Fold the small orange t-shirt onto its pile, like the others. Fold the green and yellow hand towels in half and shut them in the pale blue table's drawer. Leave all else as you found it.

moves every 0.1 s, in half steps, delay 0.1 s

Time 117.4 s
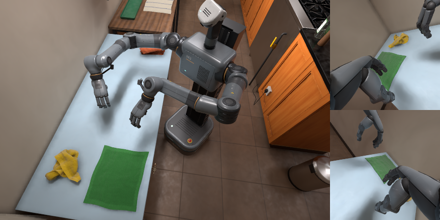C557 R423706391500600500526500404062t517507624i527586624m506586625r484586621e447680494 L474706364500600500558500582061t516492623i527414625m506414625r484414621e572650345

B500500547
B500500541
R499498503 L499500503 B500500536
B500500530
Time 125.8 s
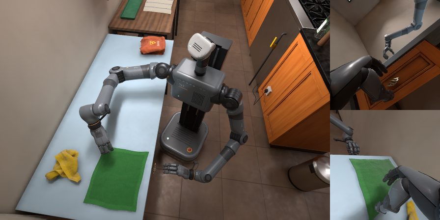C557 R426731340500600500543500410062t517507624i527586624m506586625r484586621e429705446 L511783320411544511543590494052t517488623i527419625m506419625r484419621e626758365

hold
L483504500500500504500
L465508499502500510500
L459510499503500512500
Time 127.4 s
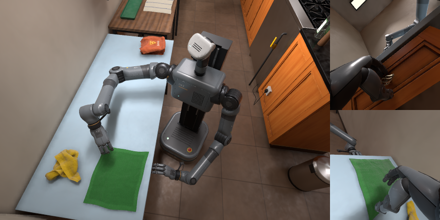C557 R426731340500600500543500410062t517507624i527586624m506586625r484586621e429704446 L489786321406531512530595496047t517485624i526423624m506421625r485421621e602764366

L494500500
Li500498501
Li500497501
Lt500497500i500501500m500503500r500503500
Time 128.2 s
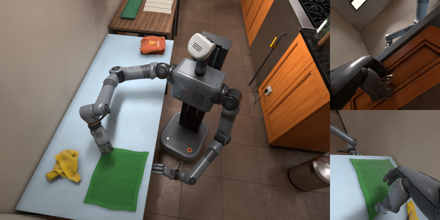C557 R426731340500600500543500410062t517507624i527586624m506586625r484586621e429705446 L489786321406531512530595496033t517476623i526429624m506425624r485428621e601764366

L504500498t501480495i499512498m500508499r500504500
Lt501487497r500504500
Lt501488497i500506499m500505500
Lt502486495i500505498m500503499
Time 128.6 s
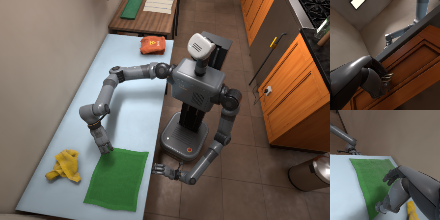C557 R426731340500600500543500410062t517507624i527586624m506586625r484586621e429705446 L489787321406531512531595496014t518467621i525439622m506433623r486433621e601764366

hold
Lt502481493i499509498m500506499r500505500
hold
Li499510498r500505500
Lt502480493i499511497m500504500r500504500
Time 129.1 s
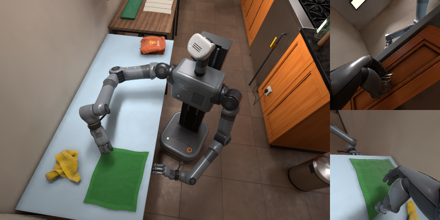C557 R426731340500600500543500410062t517507624i527586624m506586625r484586621e429704446 L489787321406531512531595496011t518466621i525440623m506438622r486438621e601764366

Lt502479493r500503500
Lt502478492i499511496r500503500
Lt502477491m500503499
L504496498
L508496499
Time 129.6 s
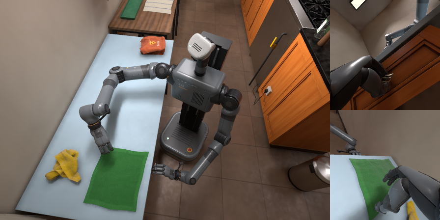C557 R426731340500600500543500410062t517507624i527586624m506586625r484586621e429704446 L489787321406531512531595496010t517466622i525441623m506439623r486442621e601764366

L510496498
L514496498
L518496497
L521496498
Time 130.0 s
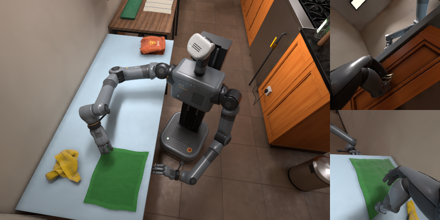C557 R425732340500600500543500410062t517507624i527586624m506586625r484586621e429704446 L490787321406531512531595496010t517466622i525440624m506439623r486442621e602764366

L521496498
R504496500 L524496497
L526496496
L524496497
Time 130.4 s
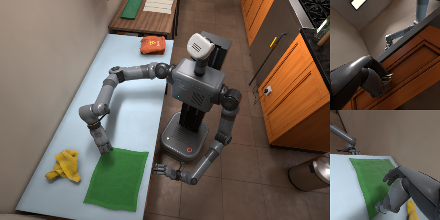C557 R425731340500600500543500410062t517507624i527586624m506586625r484586621e429704446 L492787320406531512531595496010t517466622i525440624m506439623r486442621e604764366

R504498500 L523496497
L523496497
R501498502 L519496499
L514496498
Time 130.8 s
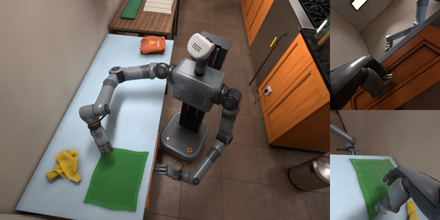C557 R426732340500600500544500410062t517507624i527586624m506586625r484586621e429705446 L494787320406531512531595496010t517466622i525440624m506439623r486442621e605764367

hold
hold
L523496497e521498498
L537496496e530496501
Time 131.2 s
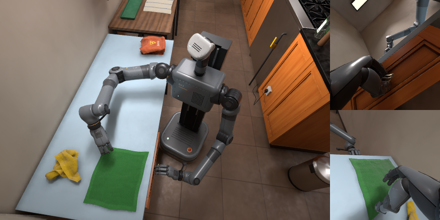C557 R425732340500600500543500410062t517507624i527586624m506586625r484586621e429705446 L495787320406531512530595496010t517466622i525440624m506439623r486442621e606764367

R505496502 L545496495
L545496495
L545496495500500500500
L543496495
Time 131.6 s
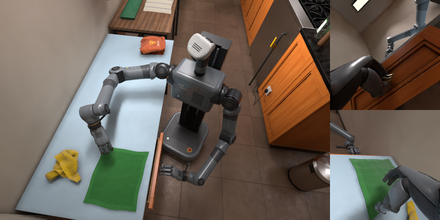C557 R426731340500600500543500410062t517507624i527586624m506586625r484586621e429705446 L503787319406531512531595496010t517466622i525440624m506439623r486442621e612764368

L543496495
L543496495
L545496495
L545496495
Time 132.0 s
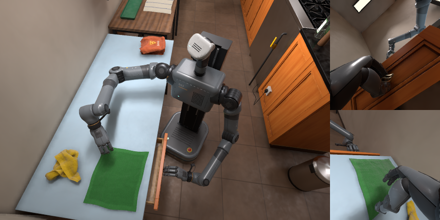C557 R425732340500600500543500410062t517507624i527586624m506586625r484586621e429705446 L510787318406531512531595496010t517466622i525440624m506439623r486442621e616763369

L543496495
L543496495
L543496493t504478491m500504498e516500513
L543498495
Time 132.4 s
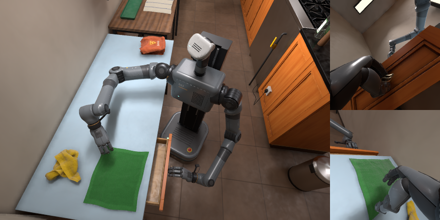C557 R426732340500600500543500410062t517507624i527586624m506586625r484586621e429705446 L518787317406531512531595496010t517466622i525440624m506439623r486442621e619763371

L543498495
L545498495
L545498495
L543498495
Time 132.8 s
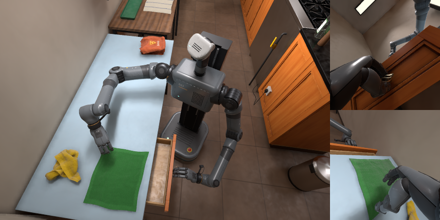C557 R426731340500600500543500410062t517507624i527586624m506586625r484586621e429705446 L526787316406531512531595496010t518466622i525440624m506439623r486442621e623762373

L543498495
L543498495
L545498495
L545498495
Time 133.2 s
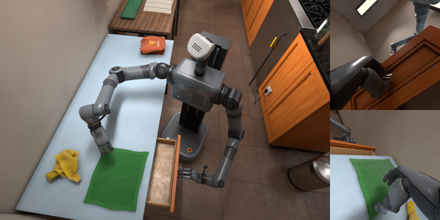C557 R426731340500600500543500410062t517507624i527586624m506586625r484586621e429705446 L533787315406531512531595496010t518466622i525440624m506439623r486442621e626762374

L545498495
L543498495
L543498495
L541498494e506500510
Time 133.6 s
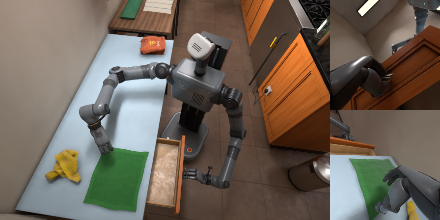C557 R426731340500600500543500410062t517507624i527586624m506586625r484586621e429705446 L540787314406531512531595496010t518466622i525440624m506439623r486442621e629761375

L531498496e502504510
hold
hold
hold
L516498498
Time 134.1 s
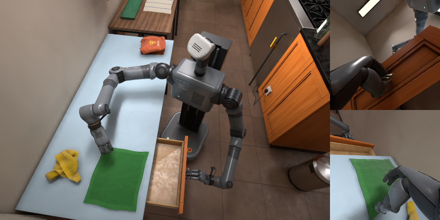C557 R426731340500600500543500410062t517507624i527586624m506586625r484586621e429705446 L543787313406531512530595496010t518466622i525440624m506439623r486442621e629761376

L523498497
L529498497
L529498497
L529498497
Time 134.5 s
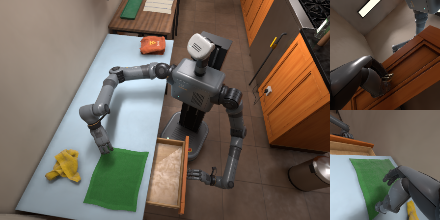C557 R426731340500600500543500410062t517507624i527586624m506586625r484586621e429705446 L546787313406531512531595496010t518466622i525440624m506439623r486442621e630761376

L529498497
L529498497
L527498498
L527498498
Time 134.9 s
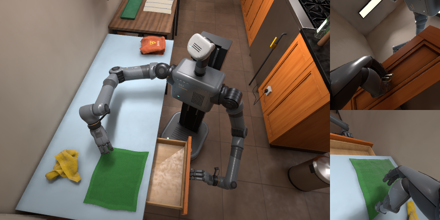C557 R426731340500600500543500410062t517507624i527586624m506586625r484586621e429705446 L550787312406531512530595496010t518466622i525440624m506439623r486442621e631760376

L527498498
L521498498
hold
hold
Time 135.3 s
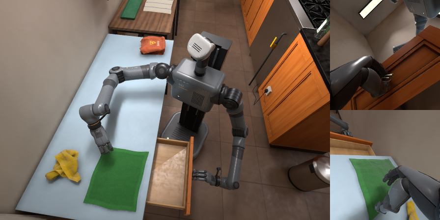C557 R426731340500600500543500410062t517507624i527586624m506586625r484586621e429705446 L553787312406531512530595496010t518466622i525440624m506439623r486442621e632760376

L518498497
L524498497
L529498497
L529498497
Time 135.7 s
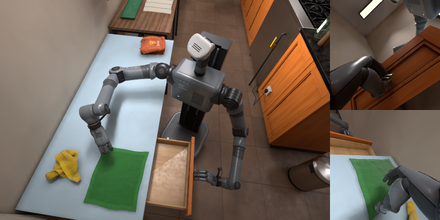C557 R426731340500600500543500410062t517507624i527586624m506586625r484586621e429705446 L555787312406531512530595496010t518466622i525440624m506439623r486442621e632760376

L531498496
L529498497
L521498498
hold
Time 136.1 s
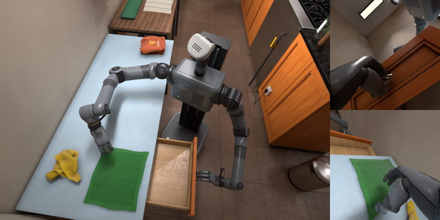C557 R426731340500600500543500410062t517507624i527586624m506586625r484586621e429705446 L559787311406531512530595496010t518466622i525440624m506439623r486442621e633759376

Lt502478491i499512495
hold
L511498500
L518498497
L524498497
L529498497e514490497
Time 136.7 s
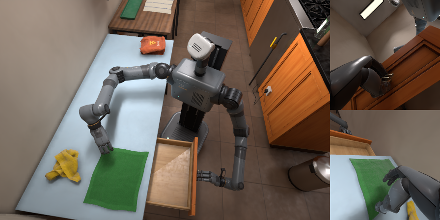C557 R426731340500600500543500410062t517507624i527586624m506586625r484586621e429705446 L560787311406531512530595496010t517466622i525440624m506439623r486442621e634759376

L531498496
L531498496
L526498496
L521498498
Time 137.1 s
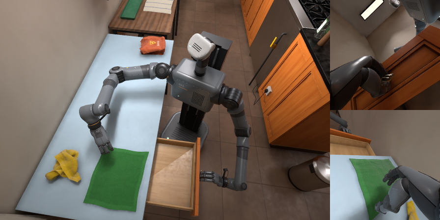C557 R426731340500600500543500410062t517507624i527586624m506586625r484586621e429705446 L564787310406531512530595496010t517466622i525440624m506439623r486442621e635758376

hold
hold
hold
L516498498
L524498497
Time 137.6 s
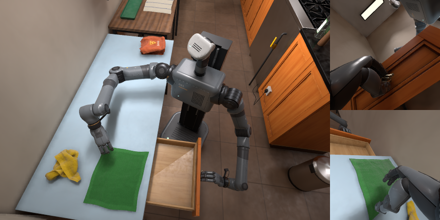C557 R426731340500600500543500410062t517507624i527586624m506586625r484586621e429705446 L565787310406531512530595496010t517466622i525440624m506439623r486442621e636757376

L531498496
L531498496
L529498497
L526498496
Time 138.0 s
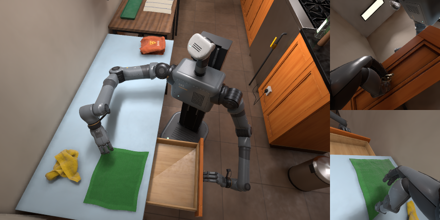C557 R426731340500600500543500410062t517507624i527586624m506586625r484586621e429705446 L570787310406531512530595496010t517466622i525440624m506439623r486442621e637757376

L521498498
hold
hold
hold
L516498498
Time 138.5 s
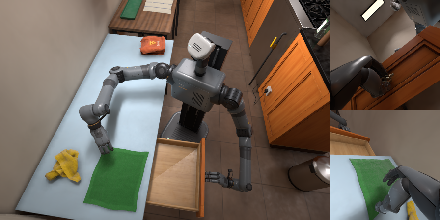C557 R426731340500600500543500410062t517507624i527586624m506586625r484586621e429705446 L571787310406531512530595496010t517466622i525440624m506439623r486442621e637756375

L524498497
L529498497
L531498496
L531498496
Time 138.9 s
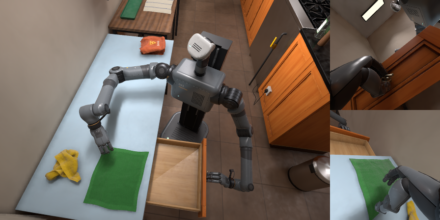C557 R426731340500600500543500410062t517507624i527586624m506586625r484586621e429705446 L575787309406531512530595496010t517466622i525440624m506439623r486442621e638756375

L526498496
L520498496
hold
hold
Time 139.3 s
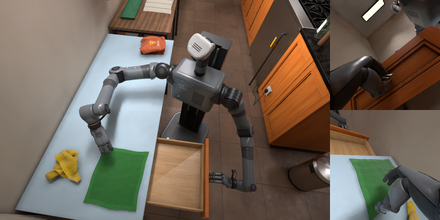C557 R426731340500600500543500410062t517507624i527586624m506586625r484586621e429705446 L577787309406531512531595496010t517466622i525440624m506439623r486442621e638755375

L508498499
hold
L514498498
L521498498
L524498497
L524498497e510490494
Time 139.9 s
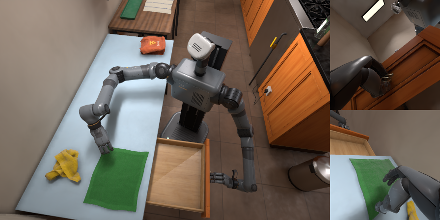C557 R426731340500600500543500410062t517507624i527586624m506586625r484586621e429705446 L579787308406531512530595496010t517466622i525440624m506439623r486442621e638755374

hold
hold
hold
L516498498
L523498497
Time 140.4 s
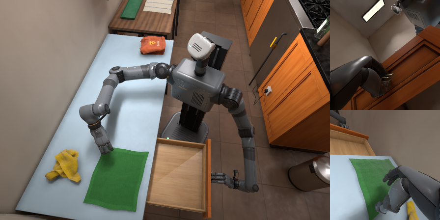C557 R426731340500600500543500410062t517507624i527586624m506586625r484586621e429705446 L581787308406531512530595496010t517466622i525440624m506439623r486442621e639754374

L524498497
L528498495
R504496498 L531498496
R506496498 Lm500506498r500503499
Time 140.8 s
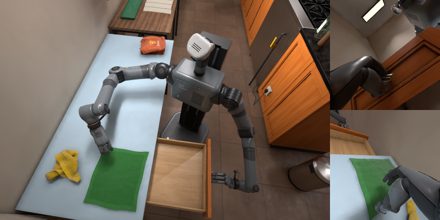C557 R425732341500600500543500410062t517507624i527586624m506586625r484586621e429705446 L581787308406531512530595496011t518466622i525438624m506437624r486441622e639754373

hold
hold
L514498498
L506498500t502484494i499512496m500505497r500502499
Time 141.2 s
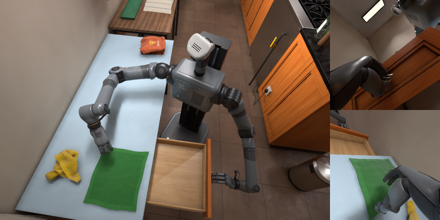C557 R425732340500600500543500410062t517507624i527586624m506586625r484586621e429705446 L582787308406531512530595496013t517466622i525437624m506436625r486442621e639754373

L504498500t500494498i500504499m500502499r500501500
R501498502 L504498500t500501500i500499500m500499500r500499500
R499500503 Li500498500m500498500r500498500
R498500505 Lt500500499i500497500m500497500r500497500
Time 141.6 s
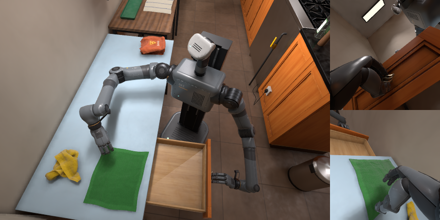C557 R426731340500600500544500410062t517507624i527586624m506586625r484586621e429705445 L582787308405531511530595496016t517469623i525436625m506436625r486441621e640754374

L503502501t500500499i500497500m500497500r500497500
L498502501t500506500i500495500m500495500r499493500
Lt500514501i501490500m500490500r499490500
Lt500514501i501491500m500491500r499485500
